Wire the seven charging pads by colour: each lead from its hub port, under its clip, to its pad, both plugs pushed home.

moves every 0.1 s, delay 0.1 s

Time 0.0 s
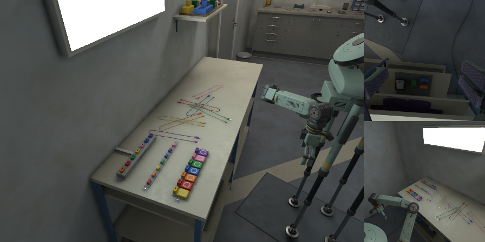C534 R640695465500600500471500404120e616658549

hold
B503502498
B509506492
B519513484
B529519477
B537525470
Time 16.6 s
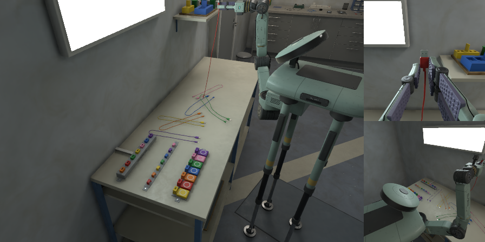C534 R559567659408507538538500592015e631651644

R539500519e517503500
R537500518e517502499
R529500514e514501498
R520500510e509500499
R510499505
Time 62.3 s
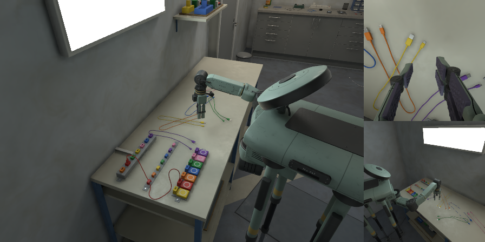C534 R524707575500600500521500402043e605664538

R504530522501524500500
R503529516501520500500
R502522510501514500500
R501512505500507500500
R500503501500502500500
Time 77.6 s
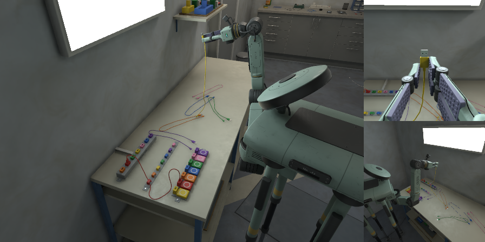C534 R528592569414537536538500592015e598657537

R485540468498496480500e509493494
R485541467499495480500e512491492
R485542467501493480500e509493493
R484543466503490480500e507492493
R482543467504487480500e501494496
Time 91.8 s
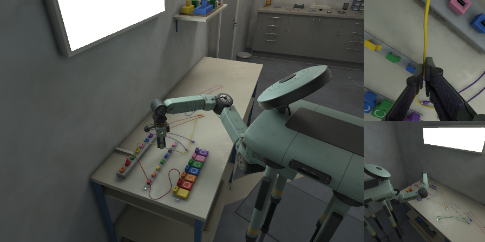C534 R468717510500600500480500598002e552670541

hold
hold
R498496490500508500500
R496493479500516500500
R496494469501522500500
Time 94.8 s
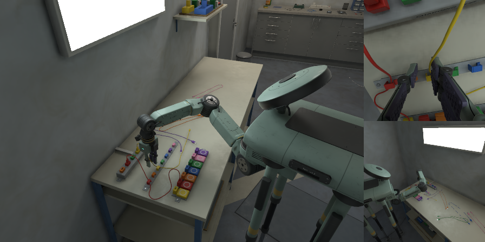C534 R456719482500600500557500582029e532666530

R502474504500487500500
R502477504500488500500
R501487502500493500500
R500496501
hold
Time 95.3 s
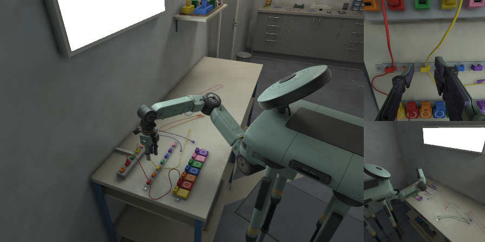C534 R457708483500600500541500591038e533662530

hold
R502491502500494500500
R505483507500487500500
R513483520500481500500
R522490534500477500500
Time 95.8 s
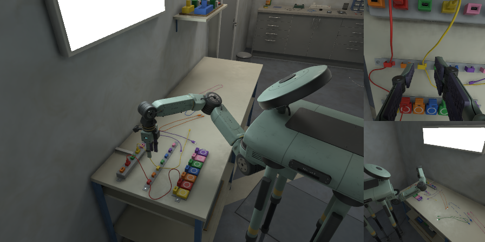C534 R458704486499600500529500596038e534662530

R527495542500474500500
R529498544500474499500
R528500543500475499500e536509517
R528501542500476500500e538503513
R529501544501475500500e539503511
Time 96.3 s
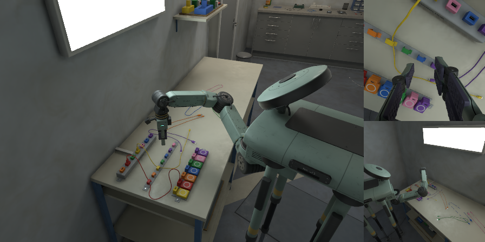C534 R473702508499600500483500599038e551666540

R528502543501475499500e539499507
R527505543500475499500e536502506
R528506542500475499500e536503505
R528507543500475500500e535502503
R528507542501476500500e532504502
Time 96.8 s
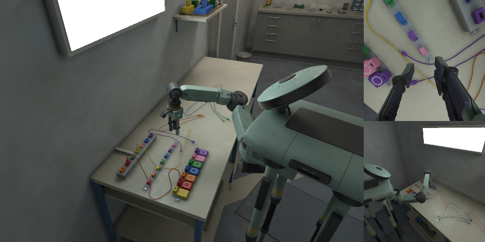C534 R488704531500600500441500581038e572668544

R528508543501475500500e532501499
R527510542501475500500e528503499
R525514539500475499500e525508500
R522519533500476499500e521505499
R518525528501478500500e518506499
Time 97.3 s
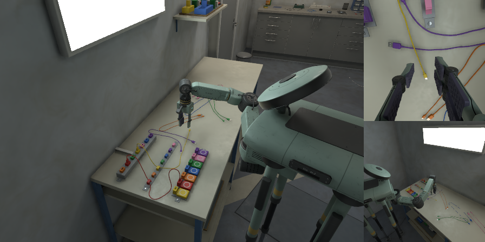C534 R502710553500600499411500547038e588670544

R514526522501480500500
R510525515500483500500
R506520510500488500500
R503511505501494500500
hold
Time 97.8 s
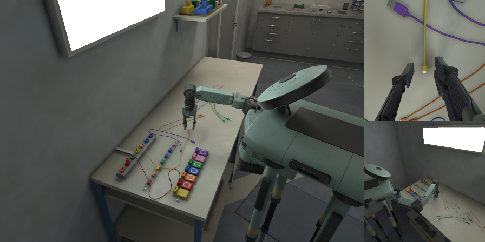C534 R508722562500600500402500518038e595677545

hold
hold
R500500500
R500502499500500500482
R499506499
R498509500
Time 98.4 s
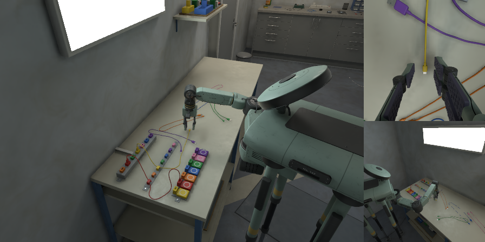C534 R508723562500600500402500517034e596677545

R499510500499500500500
R500507499
R500503500
hold
R500500500500500500489
hold
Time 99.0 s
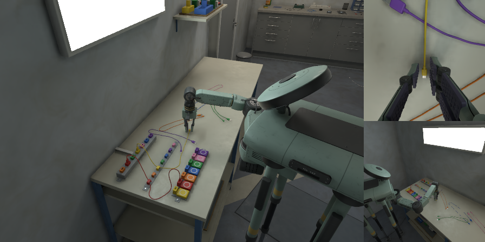C534 R508726562500600500402500518020e596679546

hold
hold
hold
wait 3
R500500500500500500503
R500500500500500500503
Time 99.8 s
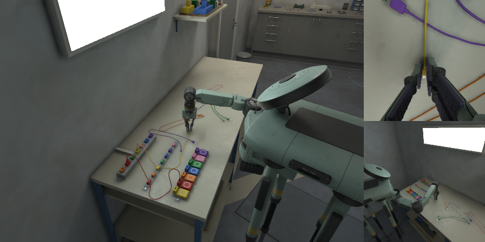C534 R508726562500600500402500518008e596679546

hold
R500500500500500500496
hold
hold
hold
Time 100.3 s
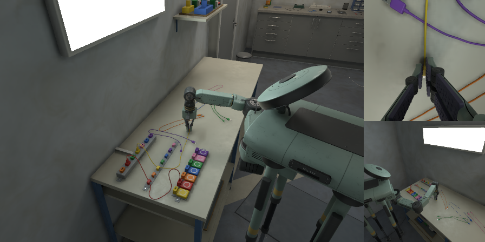C534 R508726562500600500402500518005e596679546

hold
R500500500500500500516
hold
hold
hold
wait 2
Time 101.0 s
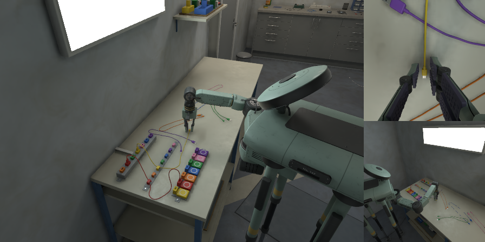C534 R508726562500600500402500518021e596679546

hold
R500501502500502500500
R500503502
R500506501
R500506500
hold
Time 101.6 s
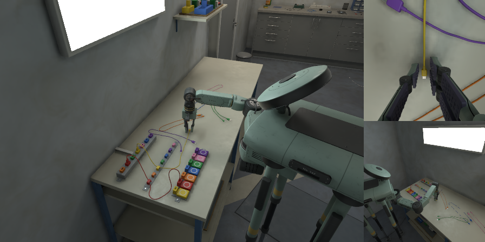C534 R508728563500600499402500519021e596680546

hold
R500501500500500500490
hold
hold
R500501500500500500493
R500500500
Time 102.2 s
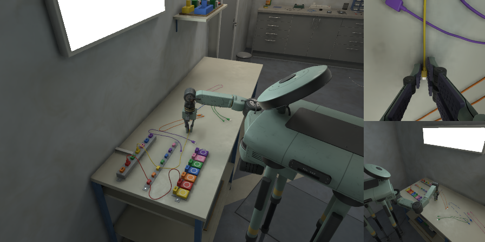C534 R508729562500600500402500519011e596680546

hold
hold
R500489500
R500477499
R499468495500500501500
R498466489500501502500
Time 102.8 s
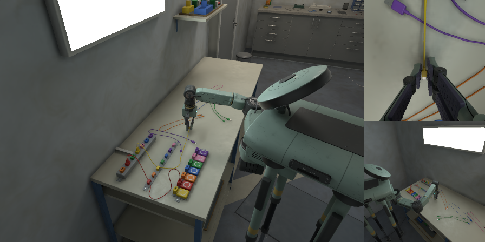C534 R508722562499600500402500519011e595678545

R496462478500501504500
R494459467499501506500
R493458459499502508500
R492459456499503509500
R491460454498502509500
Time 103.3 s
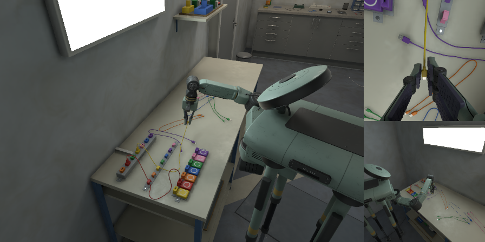C534 R505701546489599500403489522011e597669542

R489460452497502508500
R488465450497502507500
R485470447497502506500
R483476446496502504500
R481481444495502503500e471491501
